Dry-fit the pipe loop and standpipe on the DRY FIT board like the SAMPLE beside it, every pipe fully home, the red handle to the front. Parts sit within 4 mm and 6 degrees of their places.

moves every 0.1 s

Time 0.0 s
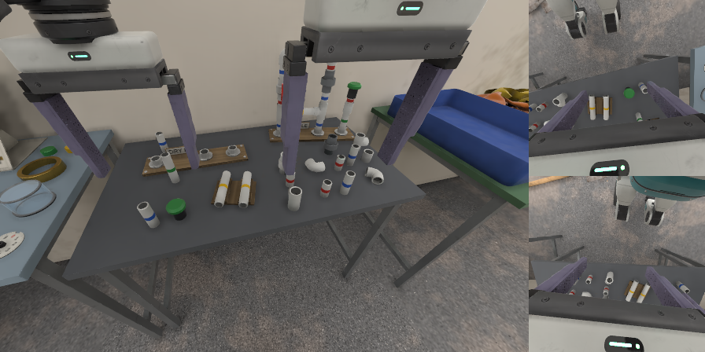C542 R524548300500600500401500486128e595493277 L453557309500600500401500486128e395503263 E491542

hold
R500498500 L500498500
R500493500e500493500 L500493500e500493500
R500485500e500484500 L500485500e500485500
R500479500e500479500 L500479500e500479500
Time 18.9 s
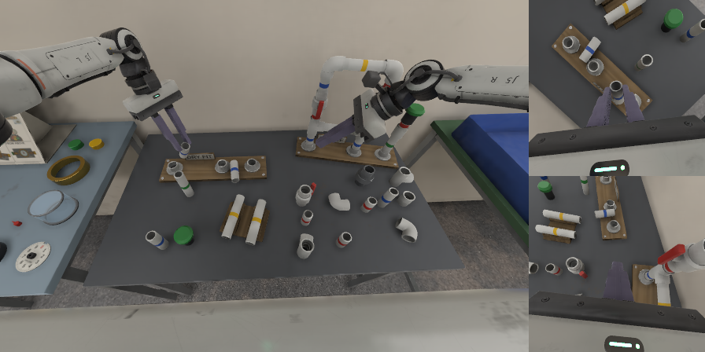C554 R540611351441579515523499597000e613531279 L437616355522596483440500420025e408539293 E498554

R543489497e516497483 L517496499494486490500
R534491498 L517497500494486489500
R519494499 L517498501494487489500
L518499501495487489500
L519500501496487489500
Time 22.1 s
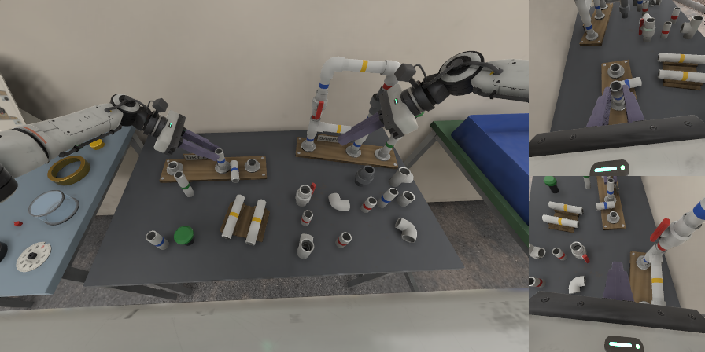C554 R554607350441580515523499597000e619530273 L462626356576565503504500400025e397559285 E498554

hold
hold
hold
L500499501
L500497501
L500497500
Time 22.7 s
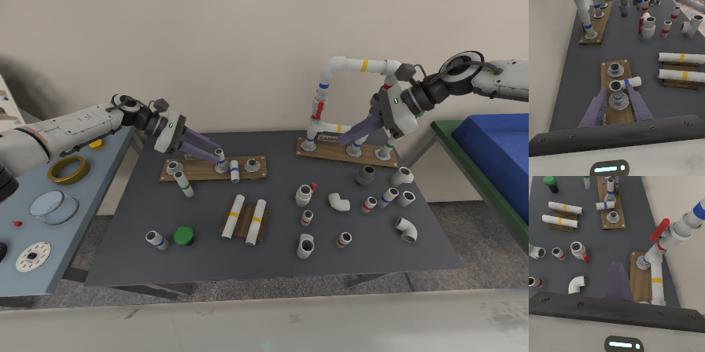C554 R554607350441580515523499597000e619530273 L462626356575566502503499400042e397558285 E498554

hold
L497494500
L492483500
L491479500500497501500
L493483501500491502500
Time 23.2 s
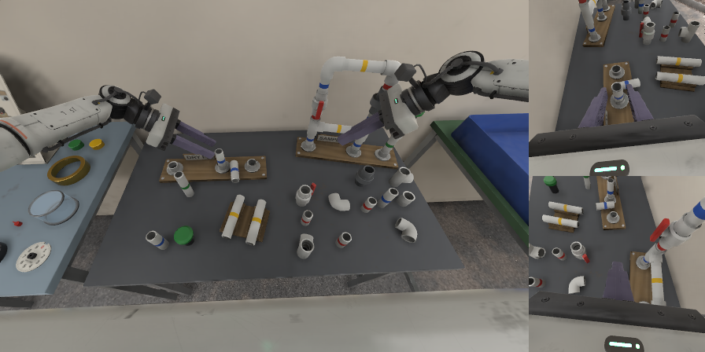C554 R554607350441580515523499597000e619530273 L459620356574567505507500400042e393555283 E498554

L496487501500486503500
L499488500499484504500
L503489498499483504500
L506490497499482503500
L508493497499482503500
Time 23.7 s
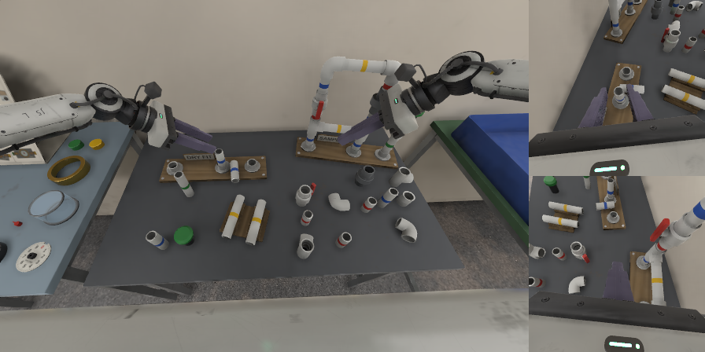C554 R554607350441579515523499597000e619530273 L460614356564572527539500408042e382546275 E498554

L509497496498483503500e496474498
Re500500500 L510500495497483503500e502471503
L510502494497482503500
L509503494498483503500
L507504494497484502500e512478509
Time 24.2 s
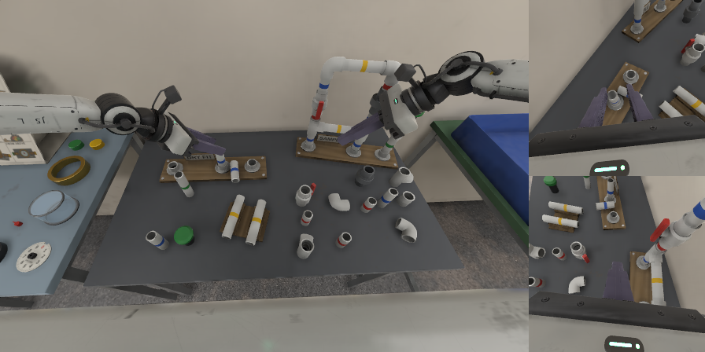C554 R554607350441580515523499597000e619530273 L465614352548576543566500425042e384529277 E498554

L507506493497484502500e510493508
L507507493497483502500e507505507
L507506495497482502500e505514507
L507506495497482502500
L507507494497482502500
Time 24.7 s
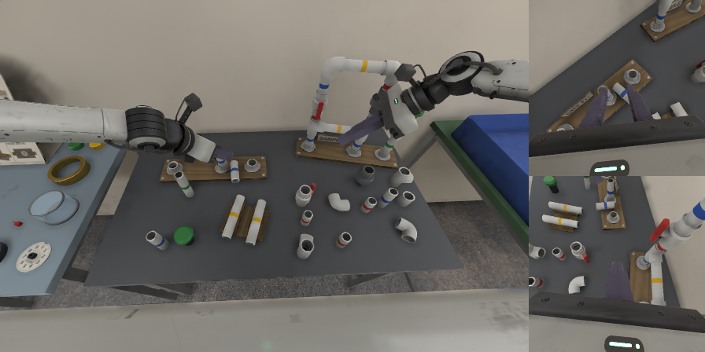C554 R555607350441580515523499597000e619530273 L469618349532580550585500447042e388532281 E498554

L507508493496482502500
L506508494496482501500
L506508494497483501500
L506509493497483501500
L507510493496482501500e522505514
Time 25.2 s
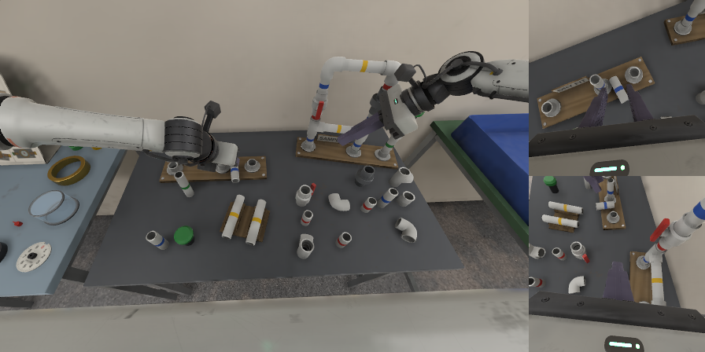C554 R554607350441580515523499597000e619530273 L473623345510585552598499481042e398537288 E498554

L506511493496482501500e524506514
L505512494496483501500e523507512
L504513496497484500500
L502514499497486500500
L501514500498490500500
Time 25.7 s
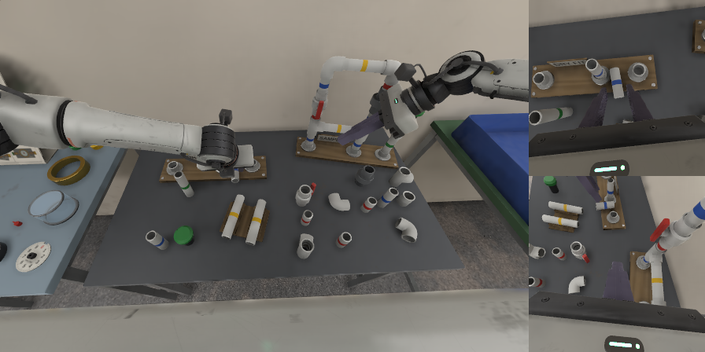C554 R554607350441580515523499597000e619530273 L475630343495588547599500511042e410541294 E498554

L500508500499495500500
L500502500
hold
hold
L500513503
L499526506
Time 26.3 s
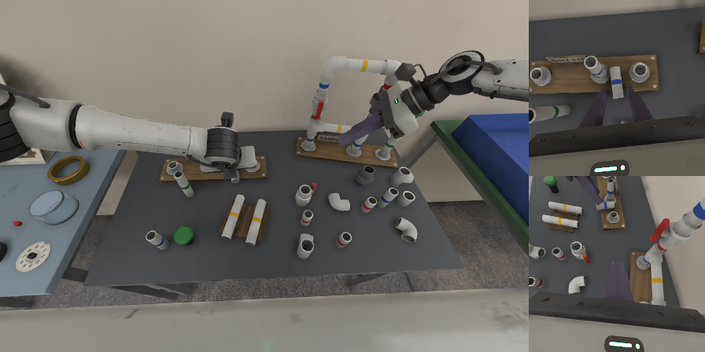C554 R554607350441580515523499597000e619530273 L475633343493588546599500514042e412544295 E498554

L499526506
L499519505
L500511502
hold
hold
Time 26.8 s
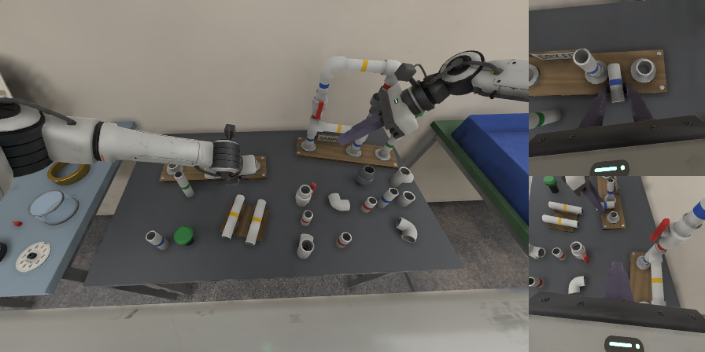C554 R554607350441580515523499597000e619530273 L474642345493588546599500514042e414550295 E498554

hold
L500500501500500499460
L500500501500500500460
L500500500500500500460
L500500499500501500468
Le501495501
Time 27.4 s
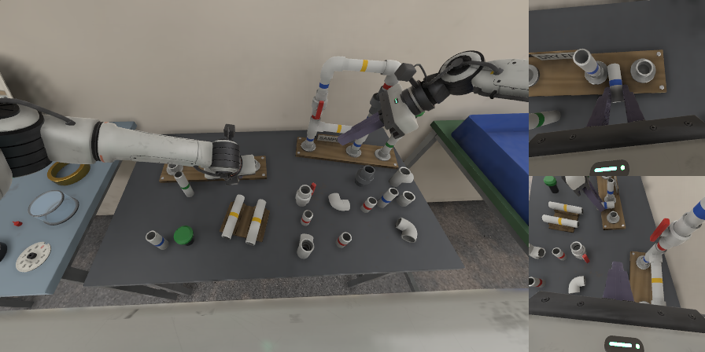C554 R554607350441580515523499597000e619530273 L474642346494588546599500513025e414550295 E498554

L500500500500500500500
hold
hold
hold
hold
L500495500
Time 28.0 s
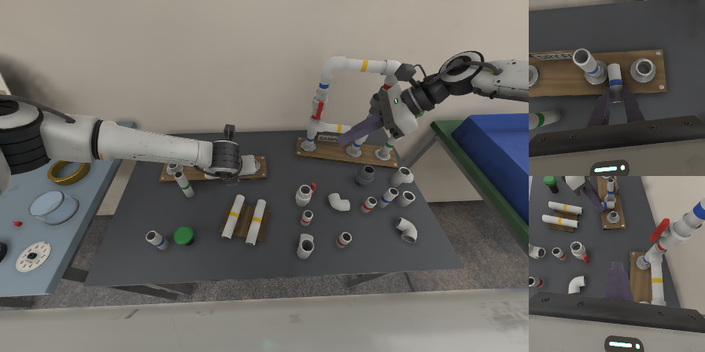C554 R554607350441580515523499597000e619530273 L474642345494588546599500513025e414548295 E498554

L500486499499501500500
L499480498496505499500
L499481495492510499500
L498482492489513500500
L497483490488515500500
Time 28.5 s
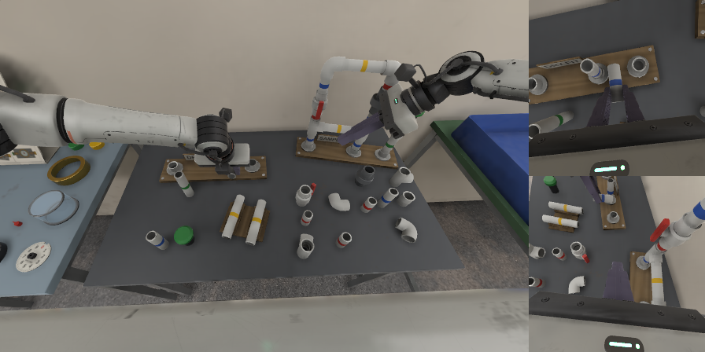C554 R554607350441580515523499597000e619530273 L474632343501594535600500497025e409541294 E498554

L496483490488515500500
L495483490488515501500
L495483489488515502500
L494483489488515503500
L493484489488515504500
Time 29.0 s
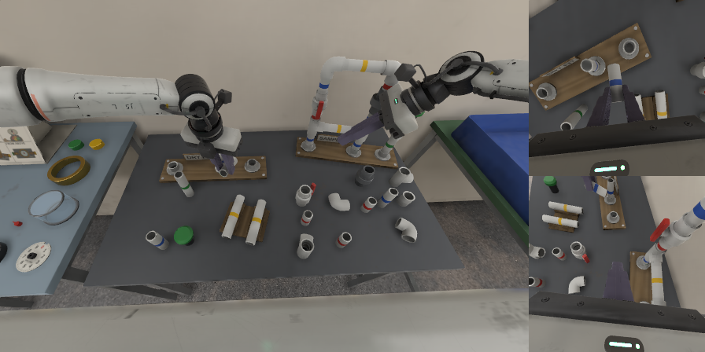C554 R554607350441580515523499597000e619530273 L471622337505599512595499469025e405535292 E498554

L493484488488515504500
L491484489489515505500
L488484490490515506500
L486485493490515506500
L483488495490514507500
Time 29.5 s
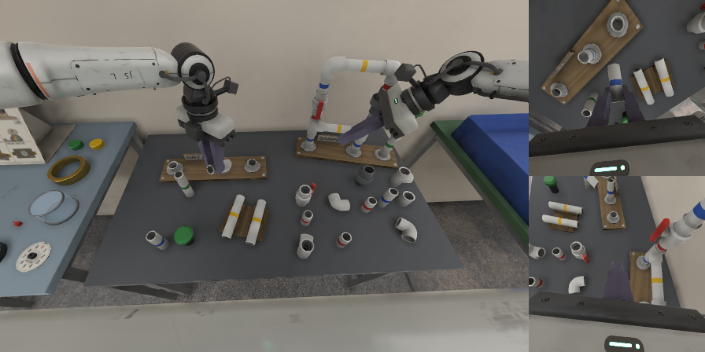C554 R554607350441580515523499597000e619530273 L464614332495599491582499443025e408532293 E498554

L480491498490514507500
L478494501491515508500
L478497504491515509500
L478499506492515509500
L478501507492515509500
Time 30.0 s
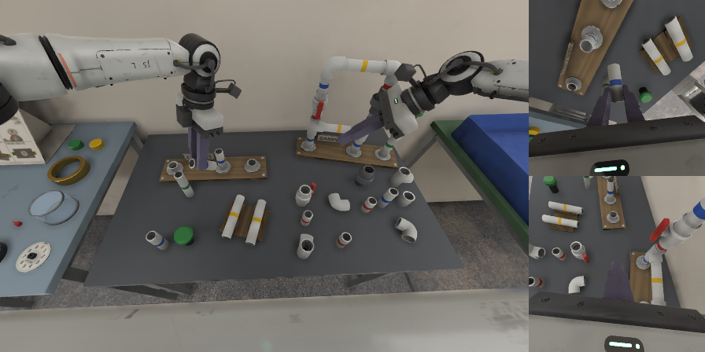C554 R554607350441580515523499597000e619530273 L452612333475594479563499422025e416532296 E498554

L478503508493515510500
L479504509494515510500
L480504510495515510500
L480504510495515511500
L480505511495515511500
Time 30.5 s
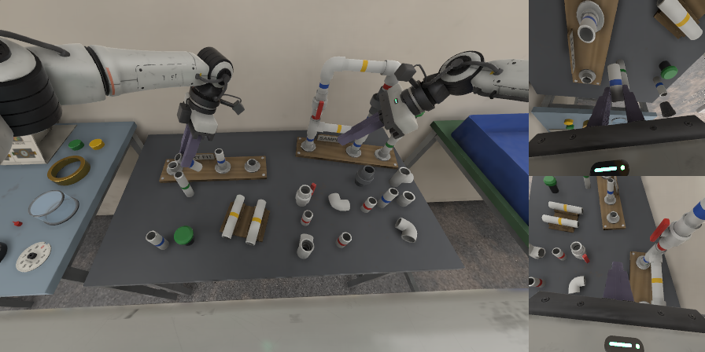C554 R554607350441580515523499597000e619530273 L441614339451584479539499408025e426535298 E498554

L481505512496515511500
L481506512497515512500
L482506512497515512500
L483505513498515512500
L483505514499515512500
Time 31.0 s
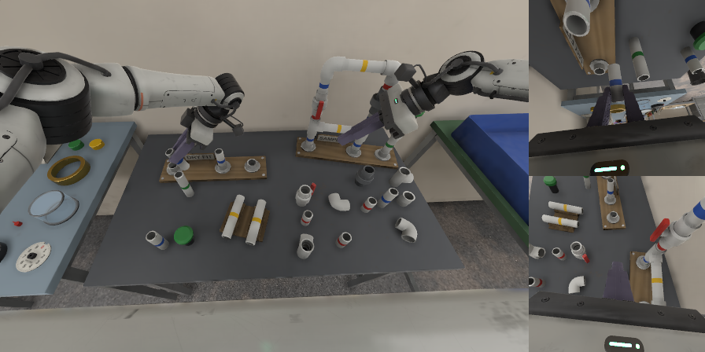C554 R554607350441580515523499597000e619530273 L431617346429569492511499401025e434539299 E498554

L482506514499515511500
L483506514500514511500
L484505514501514512500
L484505514501515512500
L485505513501514511500e496508499
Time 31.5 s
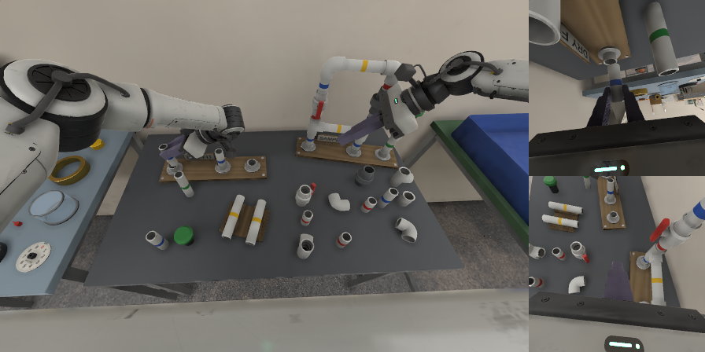C554 R554607350441580515523499597000e619530273 L421620354416552514483499401025e436542299 E498554

L489504510502510508500e495508499
hold
L499500501
L500499500500500500500
hold
hold
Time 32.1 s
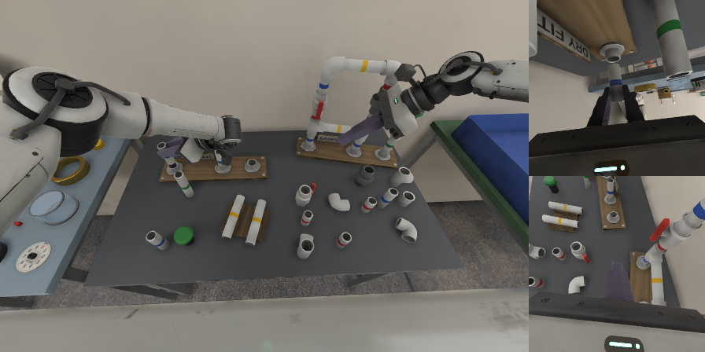C554 R554607350441580515523499597000e619530273 L419621355414547520477500403025e435544299 E498554

L497503499500500499500
L495506498
L497507499
L499506500e497509499
L500506501e498510499
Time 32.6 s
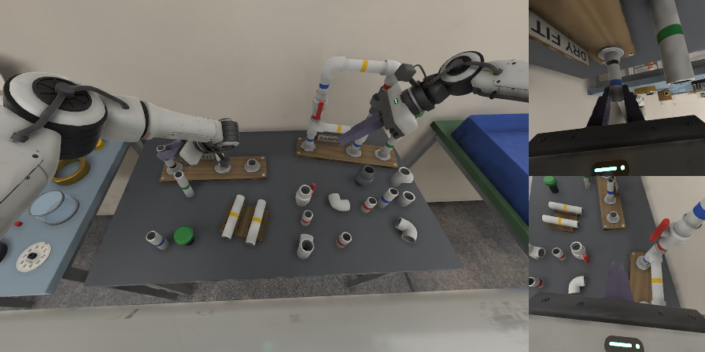C554 R554607350441580515523499597000e619530273 L418623355415548520477500403025e433546299 E498554

L500509500e498510498
L501510500
L501513499
R500501501 L500517499
L500520499
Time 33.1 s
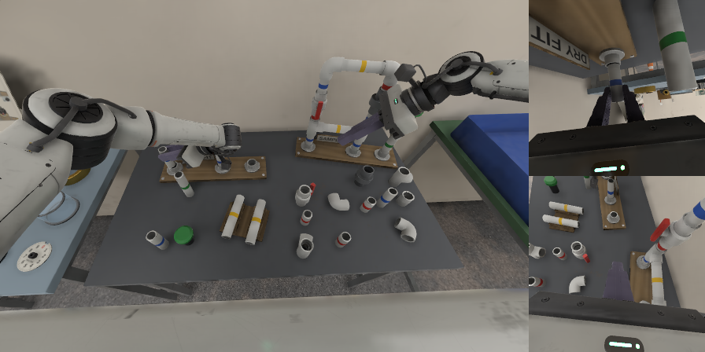C554 R554607350441579515523499597000e619531274 L418625356413545520477500403025e434550299 E498554

hold
L500518499
hold
L499516499
L499515499
L499507499
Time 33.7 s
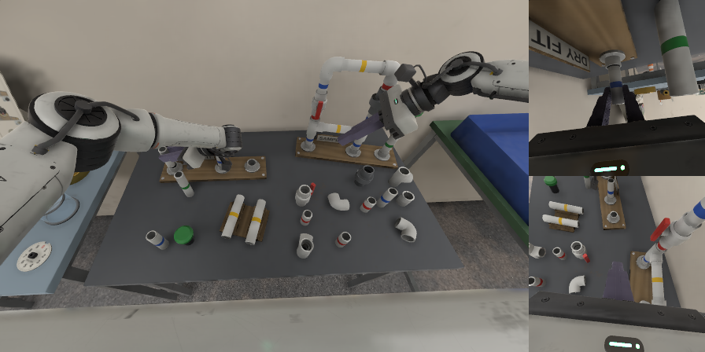C554 R554607350441579515523499597000e619531274 L418626356413545521477500403025e435551299 E498554

L499499499
L500496499499500496500
L501495499500500497500
L501497500500500498500
hold
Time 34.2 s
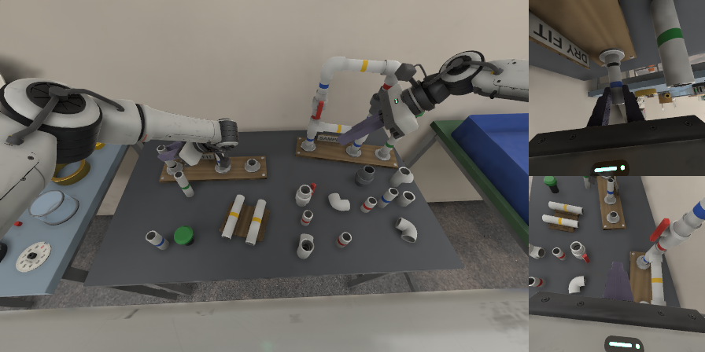C554 R555607350441580515523499597000e619530273 L418624355416550521477500403025e431547299 E498554

hold
hold
L501501500
L501503500
L501505500
L500507500
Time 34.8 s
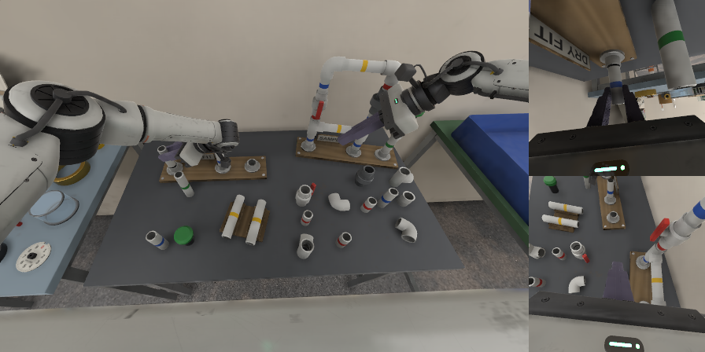C554 R555607350441580515523499597000e619530273 L418625355416550520477500403025e432548299 E498554

L500510500
L500512500
L499511500
L499508500
L499505500
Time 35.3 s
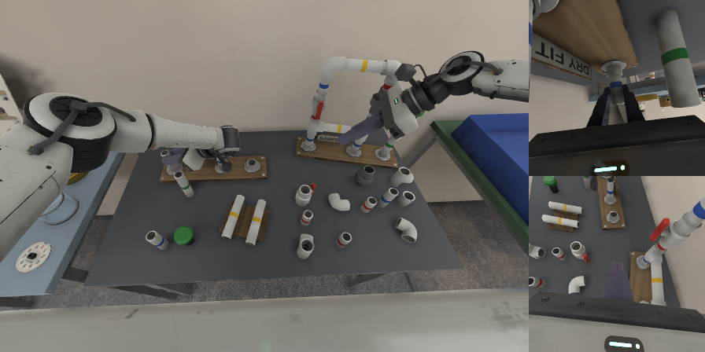C554 R555607350441580515523499597000e619530273 L419630355416550520477501403025e434552298 E498554

L499504500
hold
hold
L499504500500500499517
hold
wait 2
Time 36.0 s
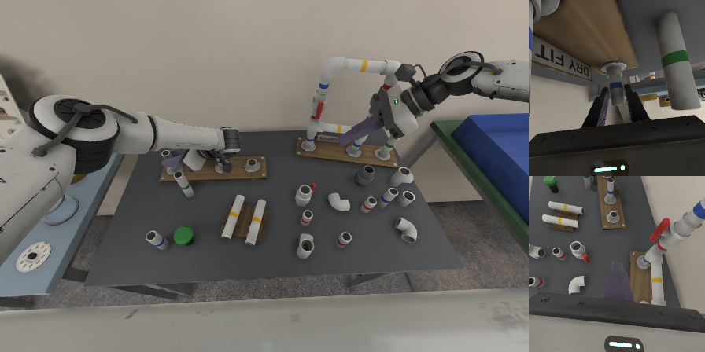C554 R555607350441579515523499597000e619530273 L419631355416549521477501403035e434552298 E498554

hold
L500500500500500500500
L501499500
L501497500
L501497500
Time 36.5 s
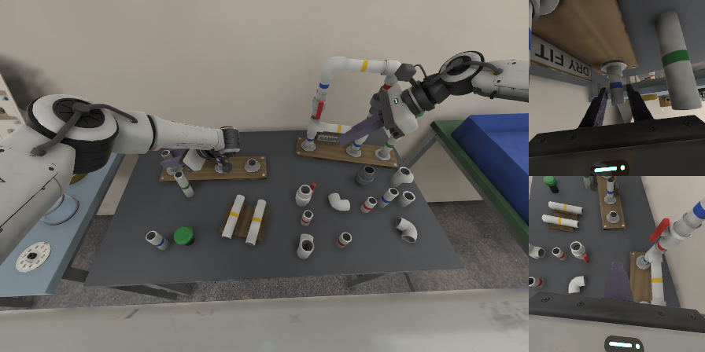C554 R555607350441580515523499597000e619530273 L419630355416550520477500403042e434552298 E498554

hold
L504494499
L510483498
L514477497500500498500
L514478496499499494500
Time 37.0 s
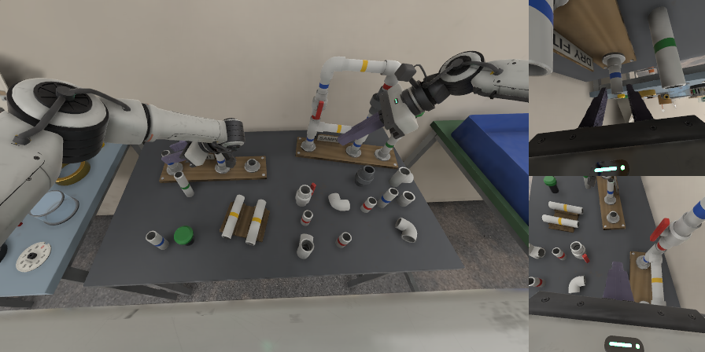C554 R555607350441579515523499597000e619530273 L423623354417552520477501403042e433547299 E498554

L511483494497498490500
L509489493496498485500
L507493492496498482500
L506494490496497482500
L506495489496497482500
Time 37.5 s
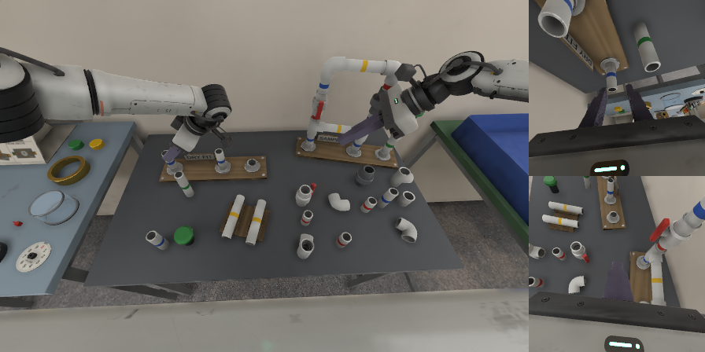C554 R555607350441579515523499597000e619530273 L428617349436575513481500402042e420536297 E498554

L506495489497498482500
L506496489497498482500
L505496488497497482500
L505496487497497481500
L505495488497497481500
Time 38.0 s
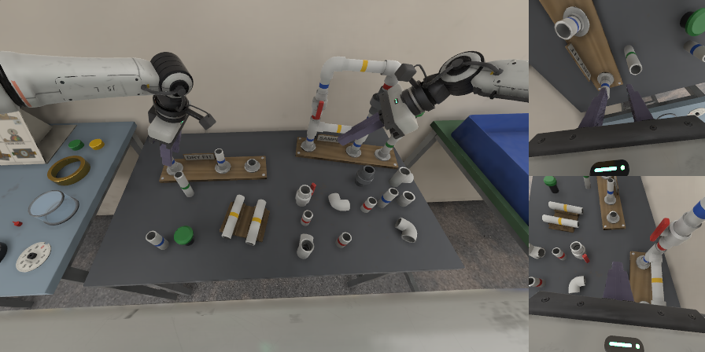C554 R555607350441579515523499597000e619530273 L431615343466594506485501401042e402532290 E498554

L505495488497498482500
L505495487497498482500
L505496487497498481500
L505496487498497481500
L506497486498497481500
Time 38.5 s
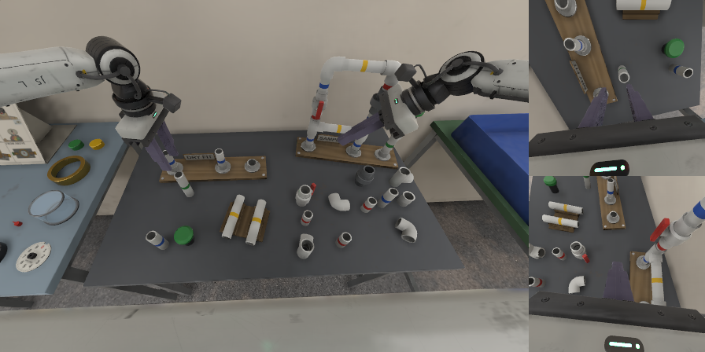C554 R555607350441579515523499597000e619530273 L434612336501600501490501400042e387534280 E498554

L506499486498498482500
L506504489498498483500
L506510492499498486500
L504510496499499491500
hold
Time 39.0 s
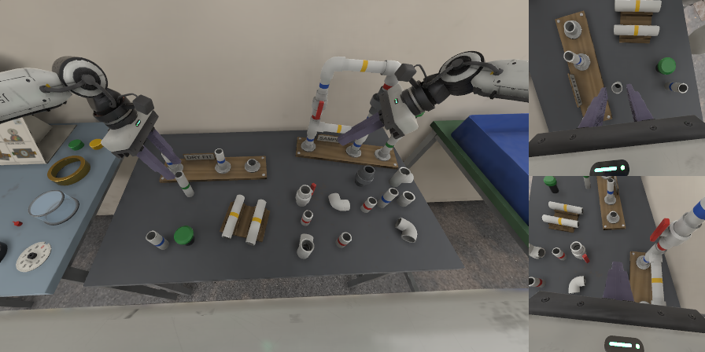C554 R555607350441580515523499597000e619530273 L437615331525597498493500400042e378539271 E498554

L500501500500500499500
hold
hold
L502513499
L504526499
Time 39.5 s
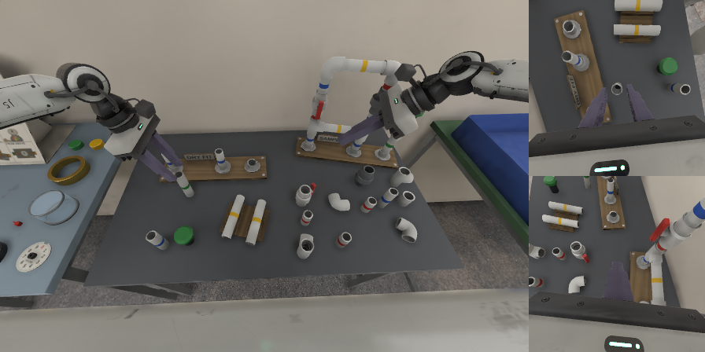C554 R555607350441580515523499597000e619530273 L437619331526597498493500400042e378540271 E498554

L504532499
L504531500
L504525500
L502518500e503504503
L501510500
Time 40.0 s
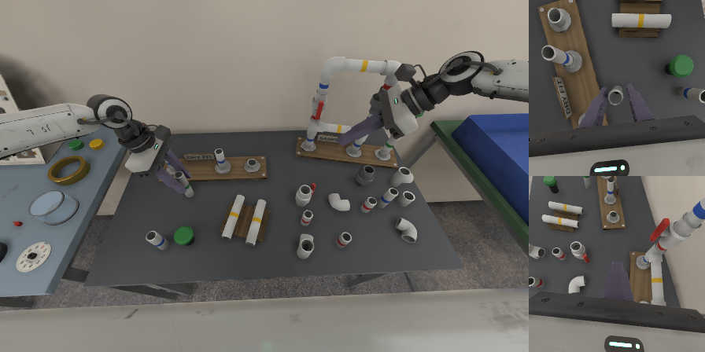C554 R555607350441580515523499597000e619530273 L439633331526597498493500400042e380546273 E498554

hold
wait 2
R500500500500500500540 L500500500500500500460
R500500500500500500540 L500500500500500500460
R500500500500500500540 L500500500500500500460
R500500500500500500540 L500500500500500500463
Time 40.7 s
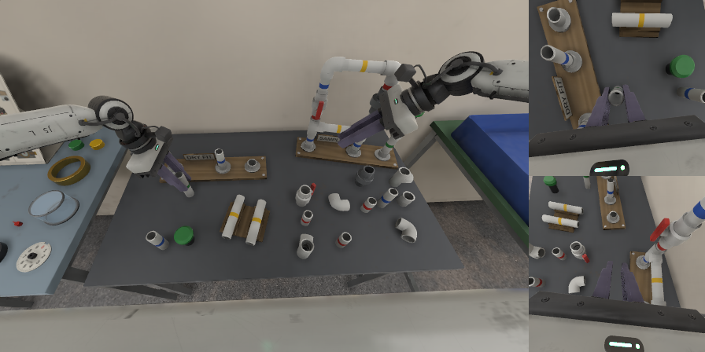C554 R555607350441580515523499597029e619530273 L439633331526597498493500400026e380546273 E498554

R500500500500500500520
hold
hold
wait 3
R502501500500504500500 L500494500
R507502501500511500500 L501485500
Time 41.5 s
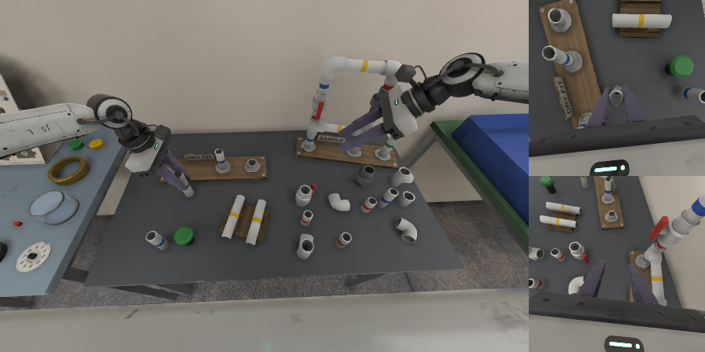C554 R555608350442580517528499596049e620530272 L439631331526597498493500400025e380546273 E498554

R510502501500516500500 L507478504500499500500
R511501501500518500500 L518474510500498500500
R511502501500518500500e512502482 L530478516499498500500
R512503501500518500500e512507482 L539487520499498500500
R513503501500519500500e510505484 L544494523500497500500
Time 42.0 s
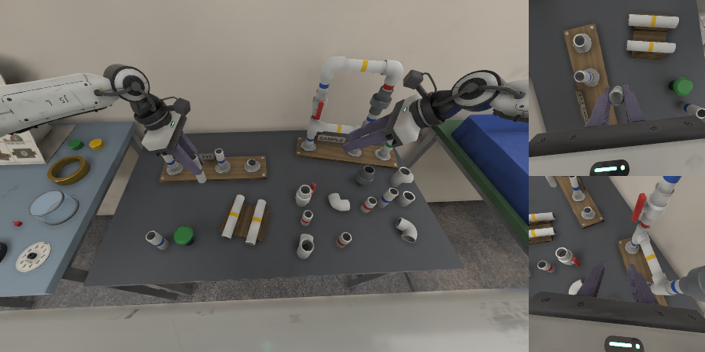C554 R562609351452580536559499581049e626530263 L454620338526597498496499400025e387542281 E498554

R512503501500519500500e508503486 L545497524501497500500
R512502501499519501500e507506488 L544498524501497500500
R513503501499519501500e506503489 L543499524501497500500
R514503500500519500500e504503492 L539500521501497500500
R513503500500519500500e505506491 L533500517
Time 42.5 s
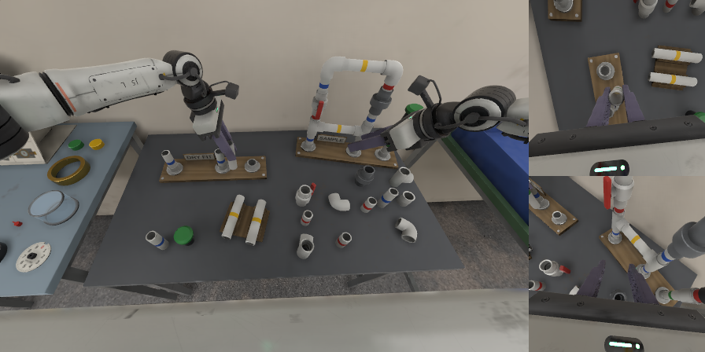C554 R568610351465580550581499558049e629533257 L475620349525597499501499400025e409543294 E498554

R513502500500519500500 L522500512501499499500
R514502500500519500500 L509500505
R514503500500519500500
R513503500500519500500 L499499500500500500500
R513502499500519500500
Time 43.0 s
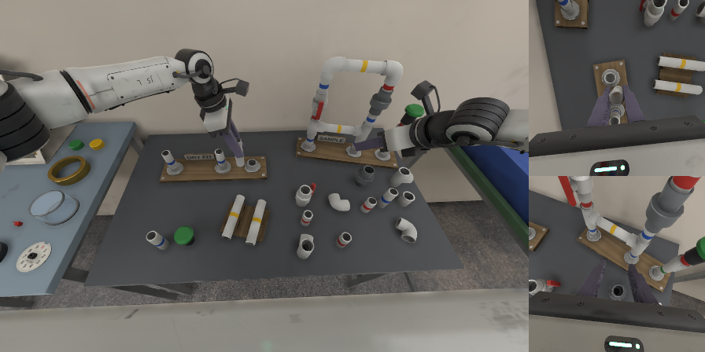C554 R576612351487579559598499522049e630535255 L481620352526597500502500400025e415544296 E498554

R514503499500519500500
R514503499499519500500
R513503498499519500500
R513503498500519500500
R514503498500519500500e495498510
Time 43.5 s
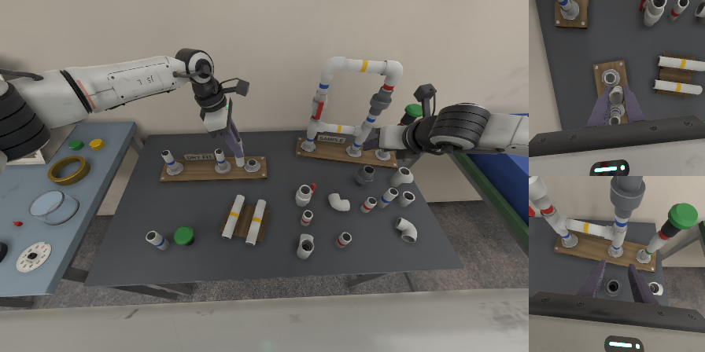C554 R584613350509580560599500486049e629536258 L481620352526597500502500400025e415544296 E498554

R514503498500519500500e493497513
R513503497500519500500
R513503497500519500500
R514504497500519500500 L500501500
R513503497500519500500
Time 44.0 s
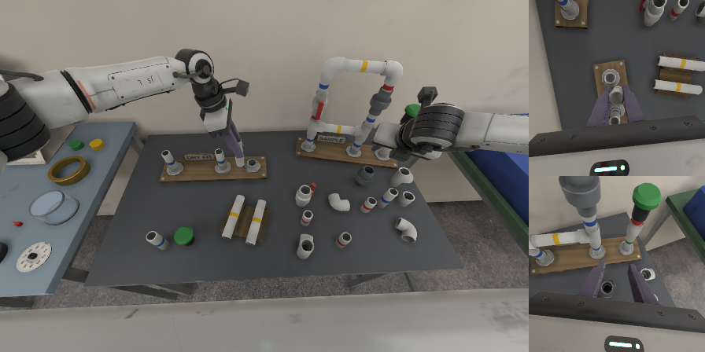C554 R591615348529580553587500451049e625536265 L481620352526597500502500400025e415544296 E498554

R513503496500519500500
R512503496500519500500
R513504496500519500500e491499513
R512504496500518500500e490499513
R512503496500518500500
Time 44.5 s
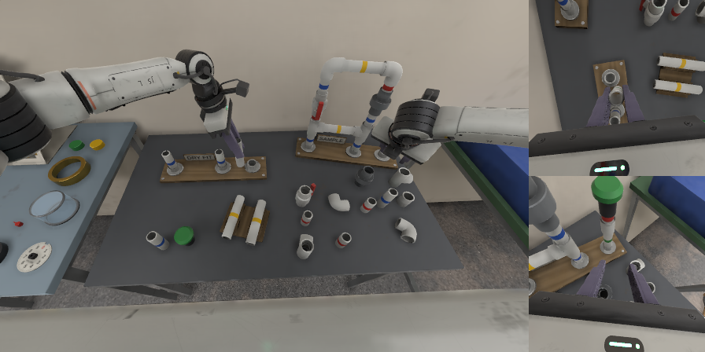C554 R598617346546580539564500423049e620536272 L481620352526597500502500400025e415543296 E498554

R512503496499519500500
R512504496499519500500
R511504495500518500500
R511505495500518500500
R511505496500519500500
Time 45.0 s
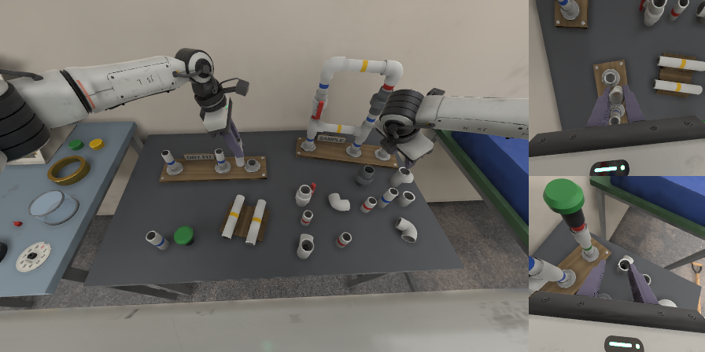C554 R605619343556580520533500406049e615538278 L481620352526597500502500400025e415544296 E498554

R510505495500519499500
R510505495500518499500e489501511
R509505496500518500500e489499510
R508507496500517500500e489502510
R507511496500514500500
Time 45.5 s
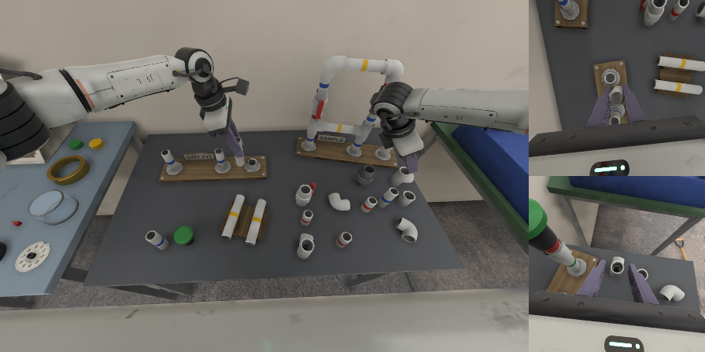C554 R609622341560580499499500400049e609539284 L481619352526597500502500400025e415543296 E498554

R506509498500509500500
hold
hold
hold
R504514500 L512502506
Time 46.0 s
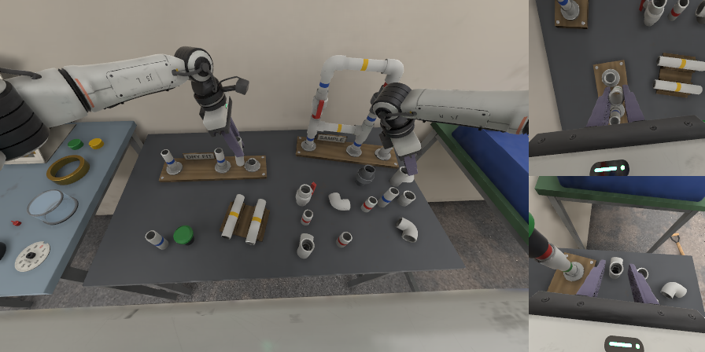C554 R611624340560580496494500400049e608541285 L481619353526597500502500400025e415543296 E498554

R508528499 L523503511
R510535499 L523504511500500501500
R511534500501501500500 L516504509
R508527500 L508504505
R505519500 L503505502
